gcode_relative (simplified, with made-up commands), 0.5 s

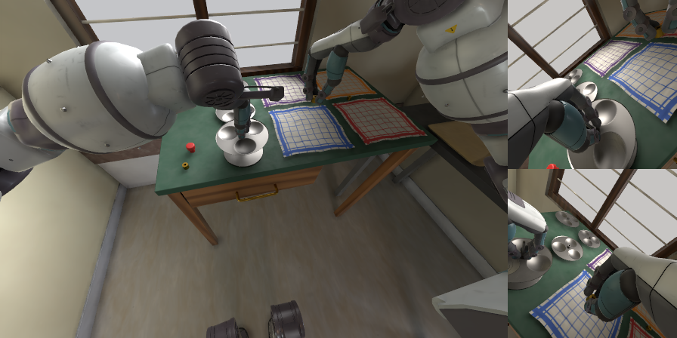R 623 -282 978, 0 0 -100, 96 26 0, 6, tips 21 45 153, 33 70 155, 9 73 156. L 624 -72 897, 2 -1 -100, -97 26 -3, 2, tips 22 -46 153, 34 -69 154, 9 -69 155. Base. Head -14 54. Camera 247 -17 1228, 57 -14 -81, -24 -97 0

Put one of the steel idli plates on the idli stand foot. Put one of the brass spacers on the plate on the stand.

T1 G91 G1 X0.0 Y0.0 Z0.0 A0.0 B0.0 C0.0 S0.0
T2 G91 G1 X0.2 Y0.1 Z-11.7 A0.0 B0.0 C0.0 S0.0
T2 M100 (thumb) 1.2 -0.7 0.0
T2 M100 (index) -0.9 0.3 1.0
